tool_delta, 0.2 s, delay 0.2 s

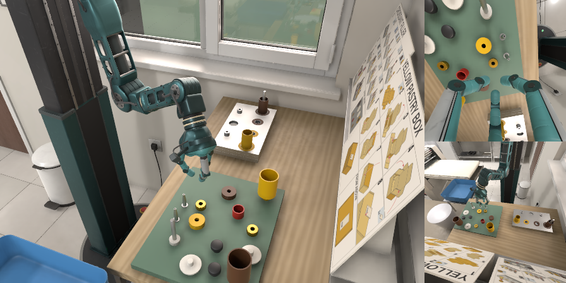R -43 651 694, 0 100 1, -41 0 91, 24, tips 0 -21 153, 17 10 152, -18 10 152. Base. Camera 810, 0 61 79, 100 1 0

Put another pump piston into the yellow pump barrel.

R582434502501501516499t500500500i500500500m500500500 B500500500
